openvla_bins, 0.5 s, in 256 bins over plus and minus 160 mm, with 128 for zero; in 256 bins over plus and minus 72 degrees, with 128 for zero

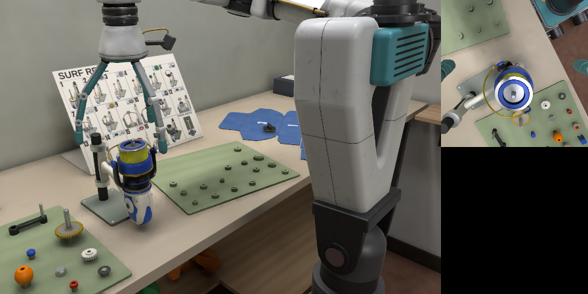R -171 -25 752, 0 92 40, -24 39 -89, 175, tips 0 -95 200, 82 47 199, -82 48 200. Camera 486, 1 -92 -39

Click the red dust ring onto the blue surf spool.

174 112 167 128 135 131 190 128 145 128 112 120 128 142 120 128
